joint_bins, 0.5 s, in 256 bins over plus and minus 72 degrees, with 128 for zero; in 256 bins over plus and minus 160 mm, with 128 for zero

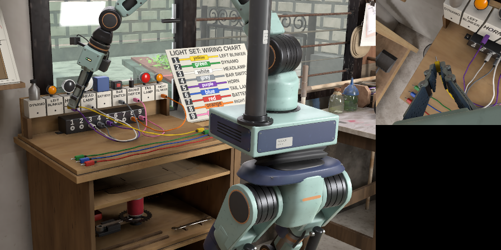R joints -18 35 33 102 -31 25 13, 456 437 163, 25 35 -90, 82 -58 0, 12. Torso joints 362. Camera -1146 883 530, 85 -45 -26, -46 -89 1

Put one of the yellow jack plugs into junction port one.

100 132 96 109 127 142 182 0 128
